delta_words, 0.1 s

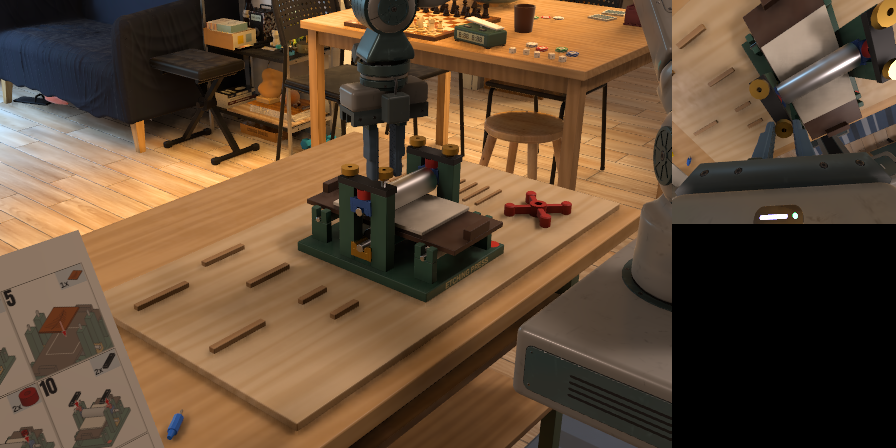R 60 433 1106, 1 100 -2, 92 0 40, 24. Base. Camera 615, -1 42 91, 100 2 0

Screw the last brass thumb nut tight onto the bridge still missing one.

R down 4 close 24 B500500500
